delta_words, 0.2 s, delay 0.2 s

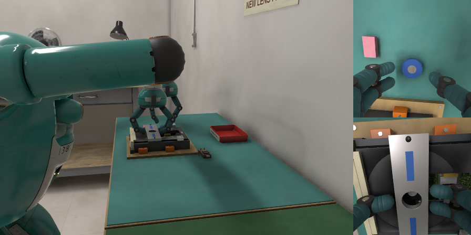R -78 280 860, -2 100 0, 98 2 18, 43, tips 0 -31 130, 12 29 131, -12 29 131. L -46 278 1038, -5 100 0, 98 5 17, 46, tips 0 32 145, 12 -31 147, -12 -31 147. Base. Camera 324, 0 26 97, 100 0 0

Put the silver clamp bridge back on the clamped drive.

R up 13 tipright 1 open 3t500500500i500502500m500502500 L right 0 open 1t500500500i500500500m500500500 B500500500
